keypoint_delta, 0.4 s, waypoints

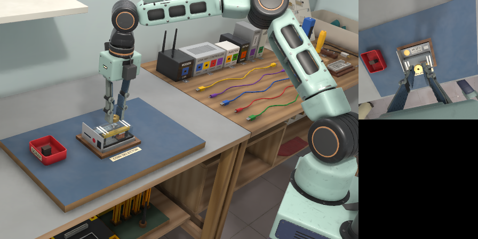R -82 632 1065, -1 100 0, 71 0 70, 25. Camera 757, 8 50 86, 99 -15 0

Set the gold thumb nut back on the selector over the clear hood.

R500506503516501518480501484
